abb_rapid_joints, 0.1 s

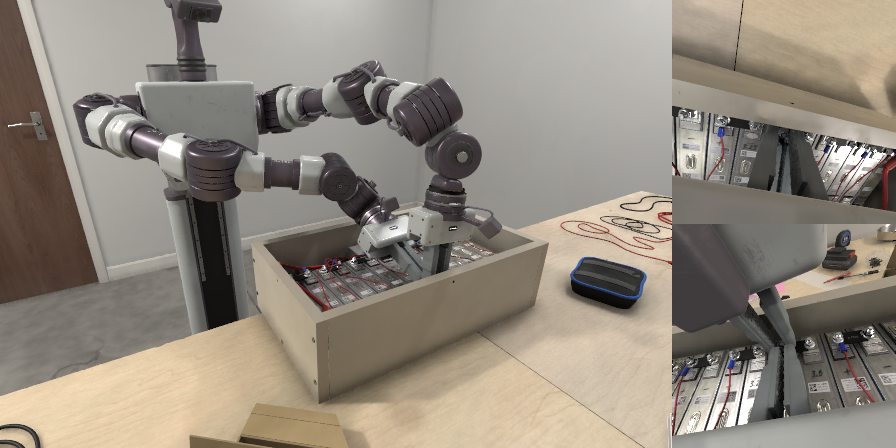R joints 78 -23 -92 53 -40 -67 -50, 671 234 108, 90 5 -44, 6 -100 0, 4. L joints 103 14 -126 38 -71 38 -61, 683 237 103, 6 -12 -99, 2 -99 12, 15. Torso joints 652. Camera 1075 -173 443, -81 46 -38, 49 87 -1
T_ROB_R: MoveAbsJ [78.2,-23.2,-92.3,52.8,-40.4,-67.2,-50.4], vmax, fine, tool0;
T_ROB_R: g_MoveTo 4.2;
T_ROB_L: MoveAbsJ [102.9,13.8,-126.4,37.8,-70.9,38.4,-60.7], vmax, fine, tool0;
T_ROB_L: g_MoveTo 14.6;
Set_torso [651.7];

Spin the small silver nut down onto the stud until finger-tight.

T_ROB_R: MoveAbsJ [78.2,-23.1,-91.8,52.9,-40.9,-67.5,-50.3], vmax, fine, tool0;
T_ROB_R: g_MoveTo 0.0;
T_ROB_L: MoveAbsJ [104.0,14.8,-126.2,42.1,-69.7,37.1,-57.5], vmax, fine, tool0;
T_ROB_L: g_MoveTo 13.9;
Set_torso [650.7];
